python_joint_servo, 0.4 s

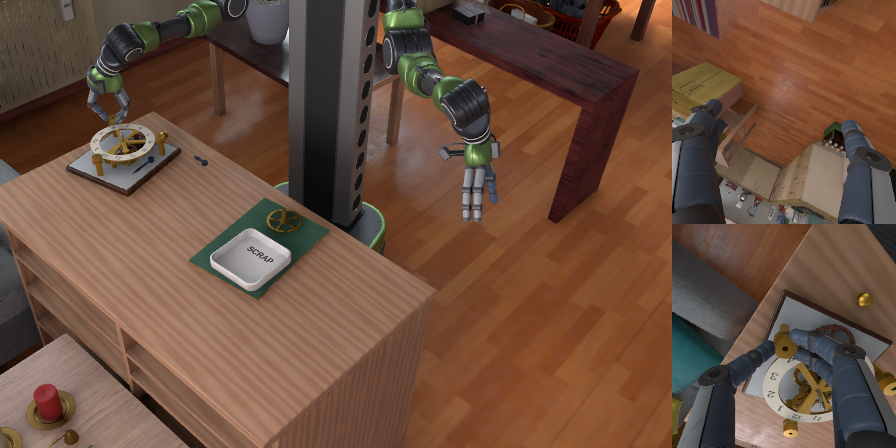R joints 13 -1 97 -31 -70 -128, 478 -369 884, -1 1 -100, -47 88 1, 15, tips 0 -17 144, 12 14 146, -12 17 146. L joints 41 35 73 -29 -110 -44, 532 686 1057, 33 34 -88, -94 6 -33, 126, tips 0 75 145, 12 -74 147, -12 -74 147. Torso joints 746. Base. Camera 1766 919 2073, -68 -31 -67, -45 89 4
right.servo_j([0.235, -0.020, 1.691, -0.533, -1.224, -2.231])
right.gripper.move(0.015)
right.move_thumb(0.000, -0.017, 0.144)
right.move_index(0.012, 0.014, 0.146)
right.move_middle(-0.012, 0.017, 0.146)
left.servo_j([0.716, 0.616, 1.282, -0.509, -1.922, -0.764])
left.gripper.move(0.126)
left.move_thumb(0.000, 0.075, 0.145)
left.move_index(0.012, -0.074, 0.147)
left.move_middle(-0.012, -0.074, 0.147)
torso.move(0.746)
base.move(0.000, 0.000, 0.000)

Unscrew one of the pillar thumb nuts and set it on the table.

right.servo_j([0.310, -0.072, 1.745, -0.221, -1.008, -2.794])
right.move_thumb(0.000, -0.018, 0.144)
right.move_index(0.012, 0.016, 0.146)
right.move_middle(-0.012, 0.018, 0.146)
left.servo_j([0.715, 0.616, 1.281, -0.509, -1.921, -0.764])
